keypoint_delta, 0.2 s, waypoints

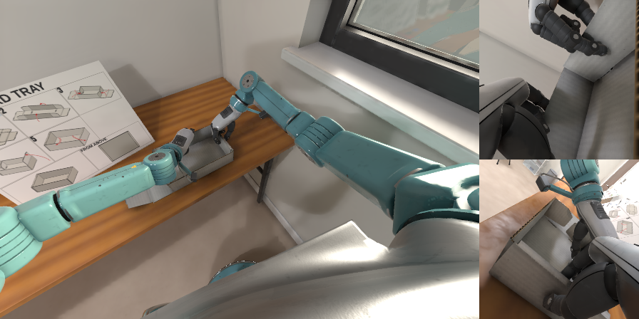R -67 487 430, -13 99 -5, -87 -14 -47, 0, tips 16 38 124, 16 59 124, 7 45 59. L -195 495 420, -19 84 51, -30 44 -85, 53, tips 2 -1 123, 12 -96 125, 6 -43 74. Base. Camera 527, 0 82 58, 100 0 0

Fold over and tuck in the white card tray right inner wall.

R476499490539499516539506515t502524490i503482492m500500503 L499517500505498505502501497t513500501i502505501m500500499 B500500500
